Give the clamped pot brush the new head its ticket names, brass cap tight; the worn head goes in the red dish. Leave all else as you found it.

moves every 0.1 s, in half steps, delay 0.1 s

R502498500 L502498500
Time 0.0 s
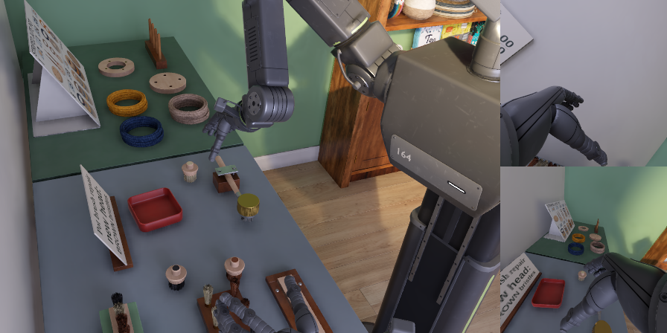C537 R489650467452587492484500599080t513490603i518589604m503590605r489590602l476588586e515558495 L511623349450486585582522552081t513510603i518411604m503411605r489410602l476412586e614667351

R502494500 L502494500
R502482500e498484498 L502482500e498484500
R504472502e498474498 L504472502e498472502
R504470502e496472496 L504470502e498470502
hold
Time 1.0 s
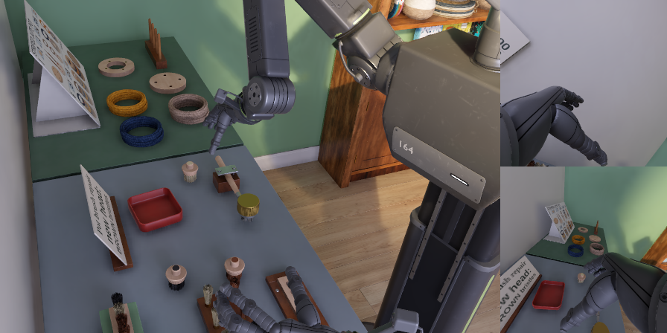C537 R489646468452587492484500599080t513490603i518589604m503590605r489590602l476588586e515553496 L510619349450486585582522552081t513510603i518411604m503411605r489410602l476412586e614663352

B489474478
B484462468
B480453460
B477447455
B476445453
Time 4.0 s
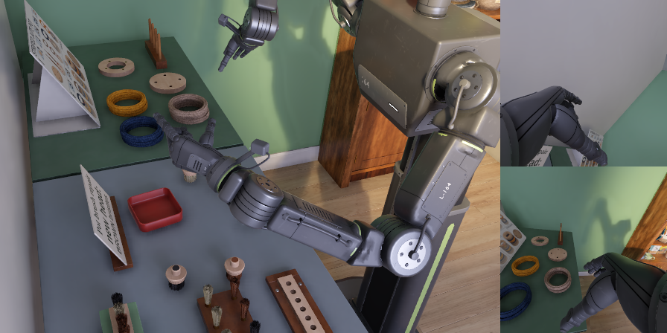C537 R493646558452587507514500599080t513490603i518589604m503590605r489590602l476588586e526553577 L479619439477486596594522526060t513510603i513412604m505463563r491467558l482468552e578663410

L531528475488482483500t500488501i500512501
L544542464480474474500t500485501i500515501
L550546459479470472500t500491501i500508501
L552546459479470472500t500483500i500517500m500500498r500500498l501500499
L552548461479470472500t500497500i500503500m501500500r500500499l501500500
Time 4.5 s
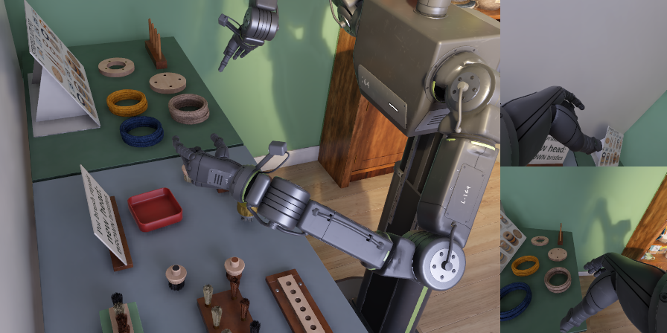C537 R493646558452587507514500599080t513490603i518589604m503590605r489590602l476588586e526553577 L486628431459503591591510540035t513494605i513428606m505463562r491467556l482467550e594660398

L550548463479470470500t500491499i500508499
L548548463479470470500t500503500i500495500m500500501
L548548463477468470500
L546548460477468470500t500504500
L546548460477468470500
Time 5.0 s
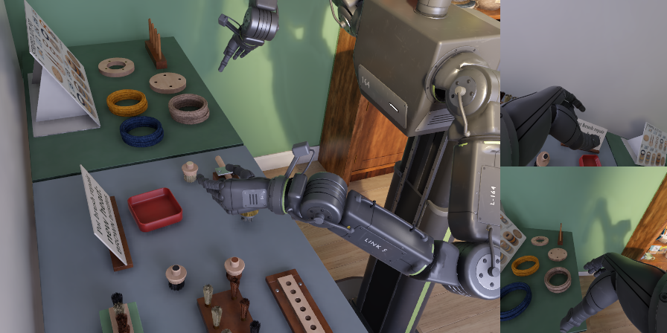C537 R493646558452587507514500599080t513490603i518589604m503590605r489590602l476588586e526553577 L496639423443528577580499559032t513491605i513429606m505463562r491467555l482467550e608658393

L546548460479468470500
L546550462479468470500
L546550462477468470500
L546550462477468470500
L546550462477470470500
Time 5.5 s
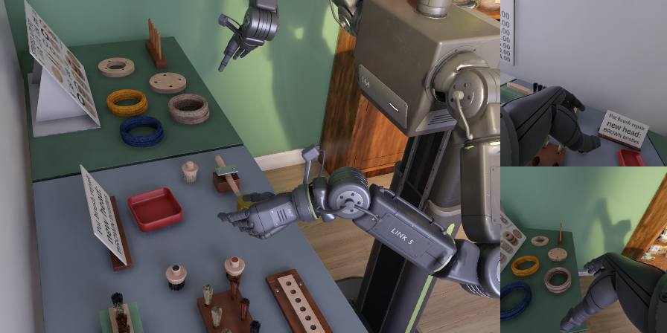C537 R493646558452587507514500599080t513490603i518589604m503590605r489590602l476588586e526553577 L505651413436552556563494577033t513492605i513429606m505463562r491467555l482467550e616659394

L546550464479470468500
L544552464479468468500
L544552464477468468500
L544552464477470468500e502496496
L539548468479472470500e501470470
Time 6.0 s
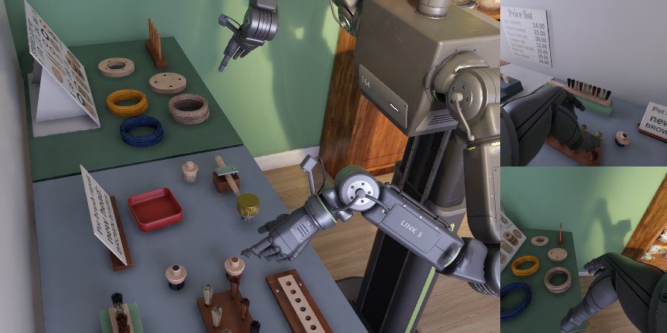C537 R493646558452587507514500599080t513490603i518589604m503590605r489590602l476588586e526553577 L514662405440573532543496590033t513492605i513429606m505463562r491467555l482467550e619659394

L532544477481474472500e486402418
L529534475484478478500e483376406
L522522476e491402433
Le499452470
hold
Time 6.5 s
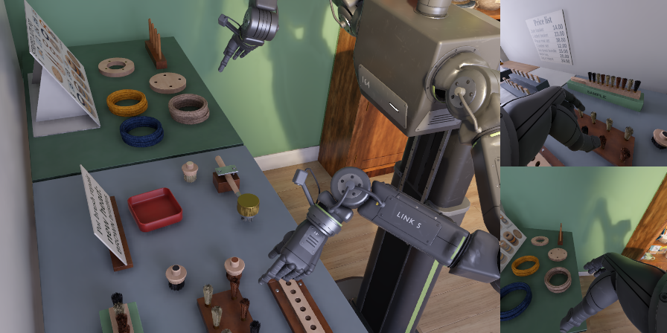C537 R493646558452587507514500599080t513490603i518589604m503590605r489590602l476588586e526553577 L519669399447583516530500595033t513492605i513429606m505463562r491467555l482467550e617641381

hold
L502498502
hold
R501500506498504502500
R500498516492512503500
R501498530485526509500e519504534
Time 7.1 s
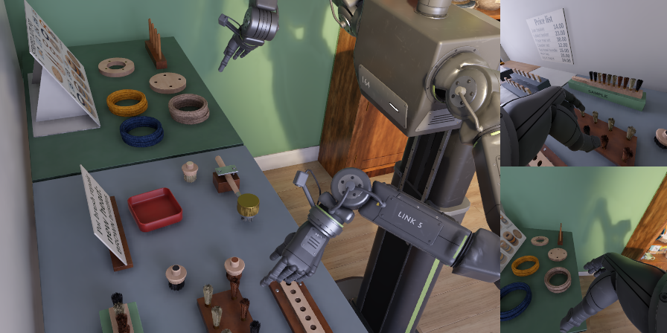C537 R493646558451587507515501599080t513490603i518589604m503590605r489590602l476588586e527554578 L519669399448584516530500595033t513492605i513429606m505463562r491467555l482467550e617641380

R503502547475540512500e531508553
R506508561466556515500e541516570
R509516567456570518500e552528587
R515530568448582517500e559544598
R522548558438592516500e562564607
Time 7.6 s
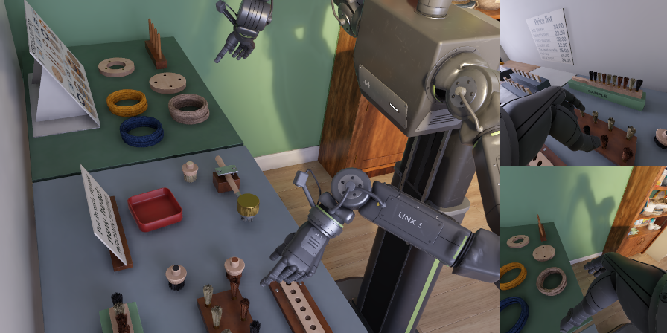C537 R493647569445583506548525584080t513490603i518589604m503590605r489590602l476588586e536558594 L520669399448584516530500595033t513492605i513429606m505463562r491467555l482467550e617641380

R528566541430600513500e562588609
R531586511423606506500e556614604
R531602473418606498500e543640591
R525612428415604490500e523660571
R522610382414596477500e501676546
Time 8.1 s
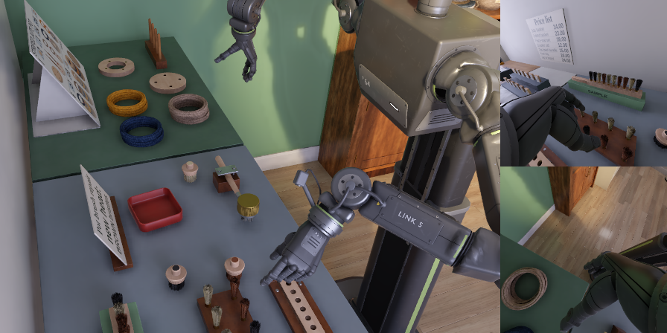C537 R499664573444583503583556507080t513490603i518589604m503590605r489590602l476588586e548582615 L520669399448584516530500595033t513492605i513429606m505463562r491467555l482467550e617641380

R518602337417586466500e472676515
R516584297422574456500e443674484
R519560271431562447500e418654452
R526534257441546444500e397626422
R536514258457532444500e380588396
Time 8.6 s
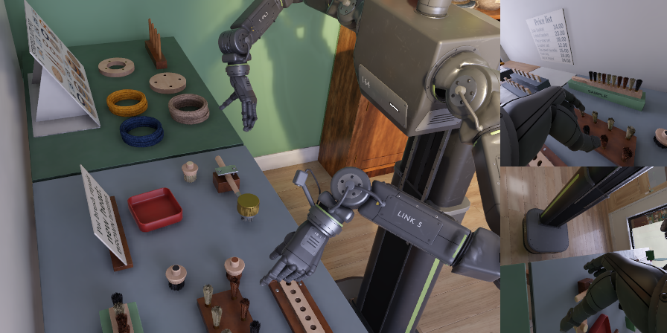C537 R502684534466592480574514434080t513490603i518589604m503590605r489590602l476588586e536618611 L519669399448584516530500595033t513492605i513429606m505463562r491467555l482467550e617641381

R545498271473520445500e373554377
R548490296489514451500e375518363
R549488326502510458500e384486354
R544492360515508467500e400460357
R535498393522508478500e417438363
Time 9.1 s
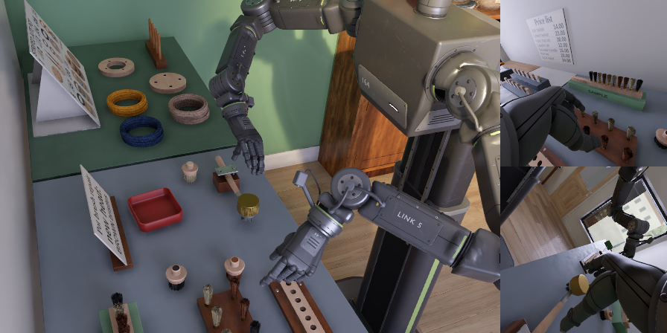C537 R512684489498596471562479424080t513490603i518589604m503590605r489590602l476588586e510622583 L519669399448584516530500595033t513492605i513429606m505463562r491467555l482467550e617641380

R522502422527508487500e436426375
R505504446529510495500e453418387
R493504465528512501500e468420398
R484504478526514505500e480426418 Le498500500
R481502488521512508500e490440437
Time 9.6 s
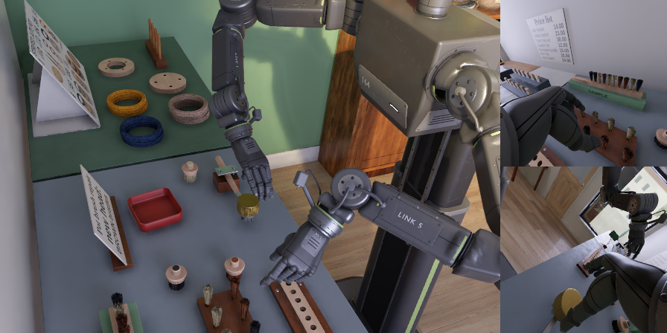C537 R515685475504599491555490417080t513490603i518589604m503590605r489590602l476588586e500605559 L520669399448584516530500595033t513492605i513429606m505463562r491467555l482467550e617641380

R480500494515510508500e495456449
R488500499510506505500e497472466
Re500480484
hold
hold
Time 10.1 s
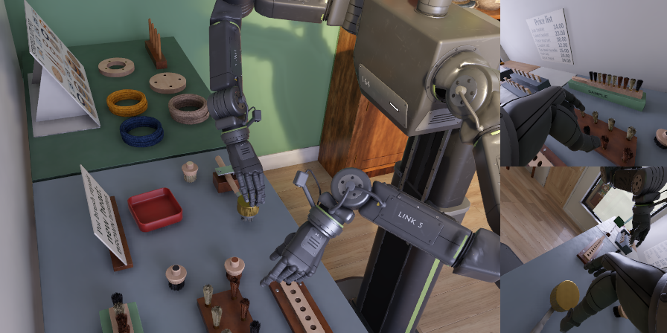C537 R511685474501600500550500413080t513490603i518589604m503590605r489590602l476588586e499599553 L520669399448584516530500595033t513492605i513429606m505463562r491467555l482467550e617641380

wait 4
R502498502
hold
R502498504
hold
hold
hold
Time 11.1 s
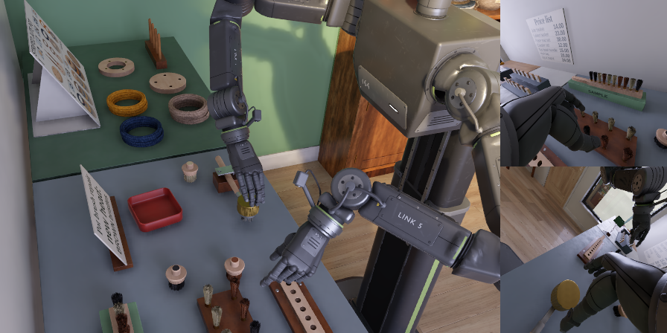C537 R511685474500600500550500413080t513490603i518589604m503590605r489590602l476588586e499598553 L520669399448584516530500595033t513492605i513429606m505463562r491467555l482467550e617641380

R504526502t500502501i500498501m500498500r500498500l500499501
R504552502502502502500t500507501i500493501m500492500r500492500l500494503
R502566502t500511501i500488501m500488500r500488500l500491504
R502560504t500507500i500495500m500490500r500490500
R502540502t500505500i500496500m500495500r500495500l500496502
Rt500505500i500498500r500498500
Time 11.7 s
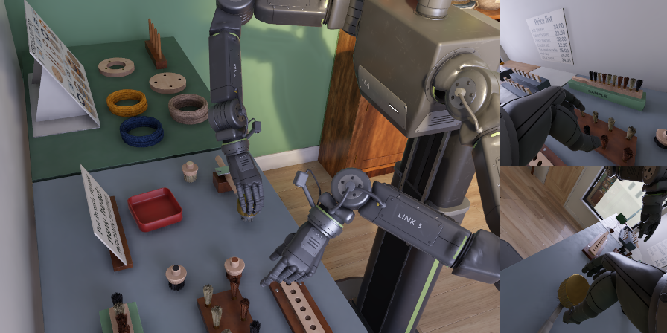C537 R511695474500600501549501413067t513499604i518579605m503578605r490578602l476579590e499605550 L519669399448584516530500595033t513492605i513429606m505463562r491467555l482467550e617641380

Rt500517501i500490501m500496500
Rt500503500i500499500m500499500
R500498502t500497500i500501500
hold
hold
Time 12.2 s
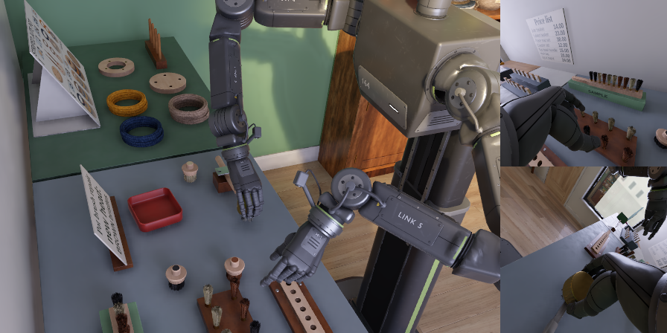C537 R511697474499600501549501413059t513505605i518576606m503576605r490577602l476579590e499606550 L520669399448584516530500595033t513492605i513429606m505463562r491467555l482467550e617641380

hold
R502500502t500505500i500496500m500494500r500495500l500496501
R500502500500498500500t500511500i500490500m500489500r500489500l500490501
Ri500490500m500488500r500488500l500488501
Rt500510500i500490500m500488500r500488500l500487500
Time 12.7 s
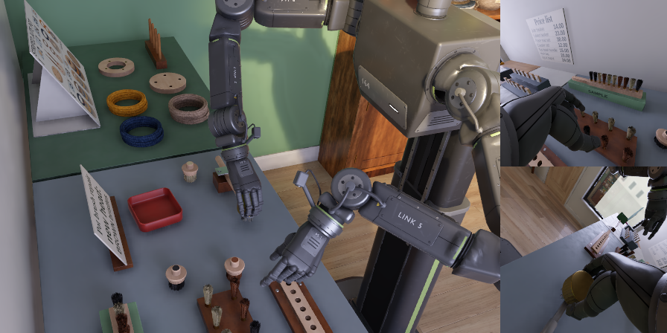C537 R511697474500600501550501413047t513509605i518570606m503569606r490568602l477569592e499606550 L520669399448584516530500595033t513492605i513429606m505463562r491467555l482467550e617641380

R502498502498498500500t500505499i500498499m500498499r500497500l500497500
R502498504498496500500t502524495i499489498m500494498
R502500504500492500500t503541487i499481496m500490497
R502498502500486500500t504544483i499477495m500487496
R502498502500474500500t504545482i500473494m501484496
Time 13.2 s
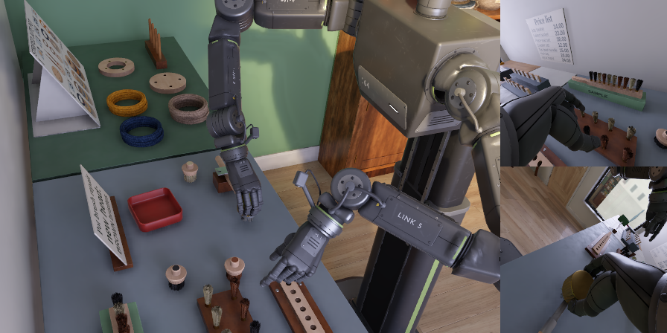C537 R511697474500600500553500415044t513513604i517570605m502568605r490565602l477566592e499608550 L519669399448584516530500595033t513492605i513429606m505463562r491467555l482467550e617641380

R502498500500462500500t504544481i500472493m501482495r500496500l500496500
R504498500500444500500i500471493
R506498503500428500500t500544481
R506498505500404500500
R506498505500384498500t497544481m503484496
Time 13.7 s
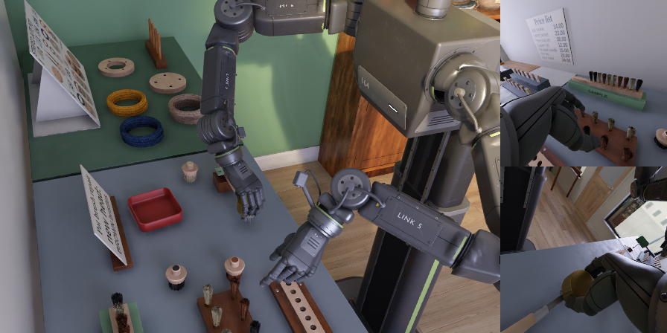C537 R511697474499600500583501445043t517513605i515570605m501567605r490561602l477562592e499614546 L519669399448584516530500595033t513492605i513429606m505463562r491467555l482467550e617641380

R504498504500370498500
R504498502500364498500
R504498502502364500500t502544481m501481495r500493498e524492376
R504496502502364500500e533454367
R504496502502364500500e544432360
